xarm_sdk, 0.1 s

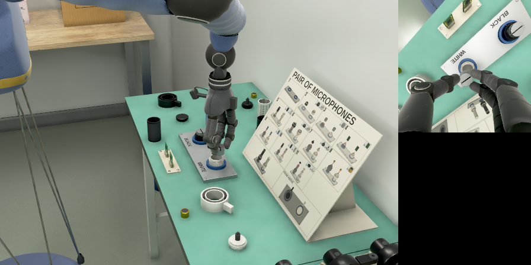R 625 -334 888, 0 0 -100, 77 64 0, 20, tips 0 -21 176, 15 21 178, -15 22 178. Base. Camera 138 -1417 1576, 32 82 -48, 93 -37 0
arm.set_servo_cartesian([624.8, -334.5, 888.1, -179.8, -0.1, 129.9])
arm.set_gripper_position(113)
arm.move_thumb(0.0, -21.3, 176.4)
arm.move_index(15.2, 20.9, 177.6)
arm.move_middle(-15.2, 21.9, 177.5)
base.move(0.0, 0.0, 0.0)

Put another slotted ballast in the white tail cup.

arm.set_servo_cartesian([624.6, -321.8, 880.6, -180.0, -0.3, 129.0])
arm.set_gripper_position(30)
arm.move_thumb(0.0, -11.5, 172.8)
arm.move_index(15.2, 13.7, 175.1)
arm.move_middle(-15.2, 14.5, 175.0)
base.move(0.0, 0.1, 0.0)
